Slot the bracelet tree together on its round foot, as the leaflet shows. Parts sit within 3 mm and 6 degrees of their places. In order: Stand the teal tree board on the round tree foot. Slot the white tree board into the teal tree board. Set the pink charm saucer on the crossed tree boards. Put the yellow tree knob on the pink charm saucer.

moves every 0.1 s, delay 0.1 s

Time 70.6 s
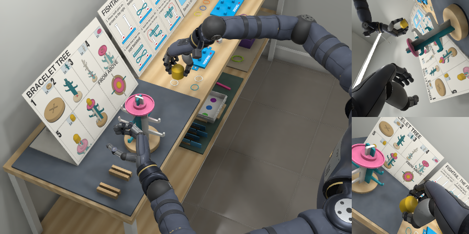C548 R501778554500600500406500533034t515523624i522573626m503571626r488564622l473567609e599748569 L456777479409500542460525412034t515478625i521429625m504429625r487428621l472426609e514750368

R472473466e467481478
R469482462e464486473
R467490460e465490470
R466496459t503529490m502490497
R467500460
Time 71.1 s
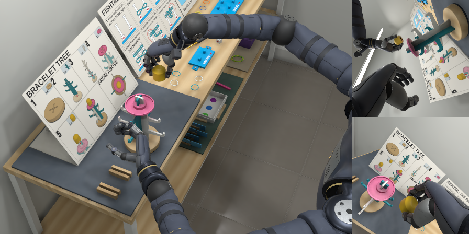C548 R485765534501600500406500533034t515523624i522573626m503571626r488564622l473567609e580739555 L456777479409500542460525412034t515478625i521429625m504429625r487428621l472426609e514750367

R473501466
R480500475t503531489i498478493m501489496
R489500487
hold
Rt504533488i498477493
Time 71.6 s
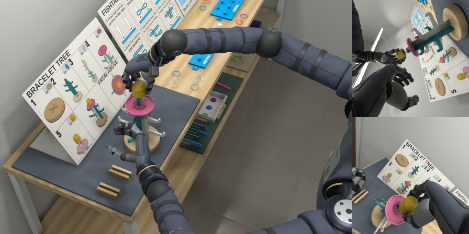C548 R472766518501600500406500533034t515523624i522573626m504571625r488564622l473567609e568738540 L456778479409500542460525412034t515478625i521429625m504429625r487428621l472426609e514750368

Rt504534487i499476493m501488496
R500500500500499500500
R500501500500492500500i499476493
R501503500500484500500
R501504501500480501500
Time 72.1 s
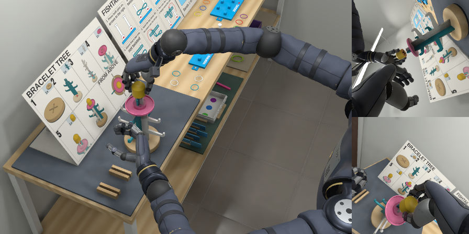C548 R472766518500600500404500528034t515523624i522573626m504571625r488564622l473567609e568738540 L456777479409500542460525412034t515478625i521429625m504429625r487428621l472426609e514750368

R501504502499479501500
R501503501499479500500t504533488e505505506
R500503501500481500500
R500501500500489501500
Rt503532489i498477494
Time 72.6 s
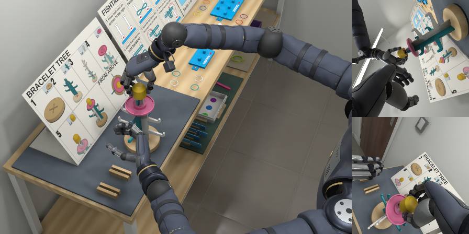C548 R472768519499600500400499490034t515523624i522573626m504571625r488564622l473567609e570742544 L456777479409500542460525412034t515478625i521429625m504429625r487428621l472426609e514750368

hold
hold
R500500500t503530490i498478494m501489497
R499501500t503529490
R499503500500500499500t503529491i498479494m501490497
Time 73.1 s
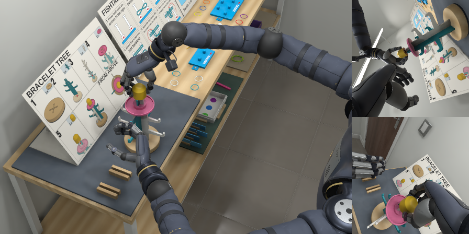C548 R472768519499600500401499487034t515523624i522573626m504571626r488564622l473567609e570742544 L456777479409500542460525412034t515478625i521429625m504429625r487428621l472426609e514750368

R500504499t503528491
R500505499
R500505500
R501504501
hold
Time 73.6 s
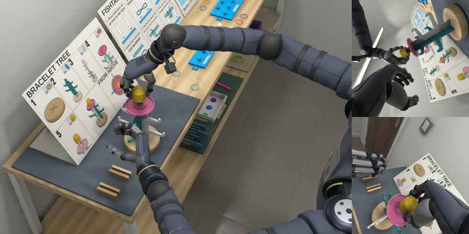C548 R472770519500600500401500487034t515523624i521573626m504571626r488564622l473567609e570743544 L456777479409500542460525412034t515478625i521429625m504429625r487428621l472426609e514750368

R500500500
hold
hold
R500505500
R500512500
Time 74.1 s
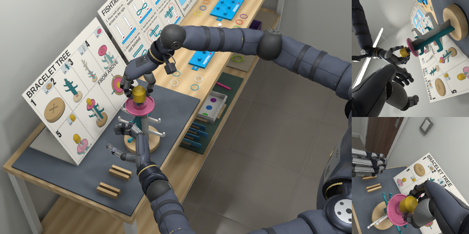C548 R472771519500600500401500487034t515523624i521573626m504571626r488564622l473567609e570743544 L456777479409500542460525412034t515478625i521429625m504429625r487428621l472426609e514750368

R500514500
R500511500t503529490i499478494m501489496
R500506500
R501502500
Rt503531489
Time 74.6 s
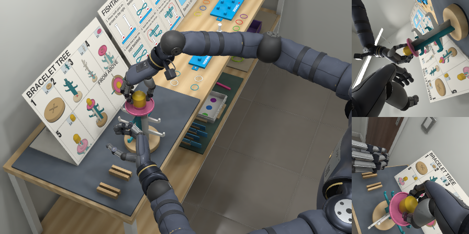C548 R472776519499600500401499487034t515523624i522573626m504571625r488564622l473567609e570747544 L456777479409500542460525412034t515478625i521429625m504429625r487428621l472426609e514750368

hold
Rt503527492i498480495m501491497
R500502500t501512498i499492499m500496499
Rt500499500i500501500m500501500
R500503500t500498500i500502500m500502500r500502500l500502500
R500502500t500497500i500503500m500503500r500504500l500504500
R500492500t500497500i500504500m500504500r500505500l500505500
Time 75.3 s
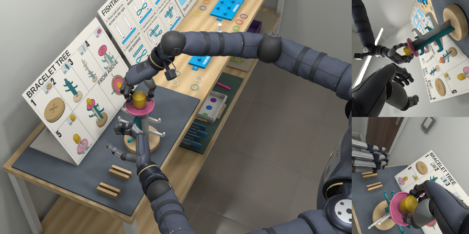C548 R472777519500600500401500487039t515521624i521575626m504573625r488565622l473567609e570747545 L456777479409500542460525412034t515478625i521429625m504429625r487428621l472426609e514750368

R501480500t500490500i500509500m500510500r500515500l500514500
R502470500t500487500i500511499m500512500r500514500l500519500
R505465501i500508499r500513500e502479500 L501499499
R515469505t500495500r500509500 L506500493
R529477510 L514500485
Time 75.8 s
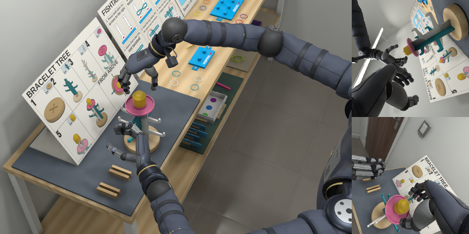C548 R474763519500600500401499487064t515508624i521586625m504586625r488583622l472589609e570740544 L456777478409500542460525412034t515478625i521429625m504429625r487428621l472426609e514750367

R538484514 L519499479
R541487515 L521499477
R535491513 L520500478
R527494509 L518500480e510498479
R515497505 L511500487e506496488
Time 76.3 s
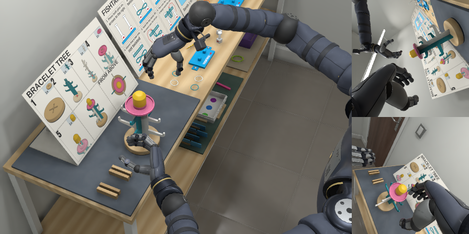C548 R493756526499600500401499488065t515507624i521587625m504587625r488587622l472589609e583739558 L467777467409500542460525412034t515478625i521429625m504429625r487428621l472426609e519750355

L503500495
hold
hold
hold
hold
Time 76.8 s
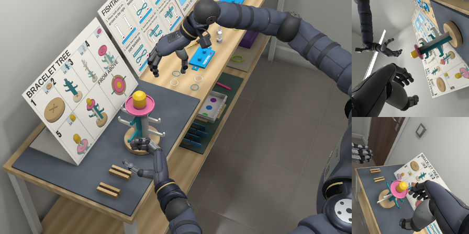C548 R495755527500600500401500487065t515507624i521587625m504587625r488587622l472589609e586739560 L469777465409500542460525412034t515478625i521429625m504429625r487428621l472426609e520749352

hold
hold
R500500500
hold
hold
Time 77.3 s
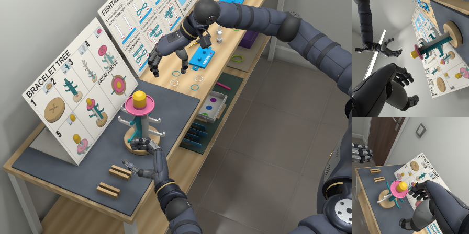C548 R495755527500600500401500487065t515507624i521587625m504587625r488587622l472589609e586739560 L469777465409500542460525412034t515478625i521429625m504429625r487428621l472426609e520749352

hold
hold
hold
hold
hold
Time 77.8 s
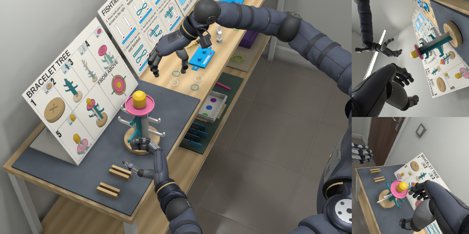C548 R495755527500600500401500487065t515507624i521587625m504587625r488587622l472589609e586739560 L469777465409500542460525412034t515478625i521429625m504429625r487428621l472426609e520749352

done
